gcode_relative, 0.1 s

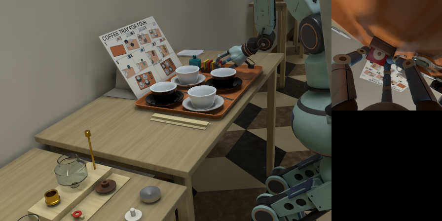R 431 -286 802, 85 -3 -52, 4 100 0, 31, tips 0 -51 147, 4 5 145, -10 7 147. Base. Camera -157 1152 1305, 49 -77 -41, -87 -49 -11

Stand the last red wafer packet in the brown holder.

G91 G1 X-0.3 Y0.1 Z0.5 A0.0 B0.0 C0.0 S16.9
M100 (middle) -0.7 2.8 0.4
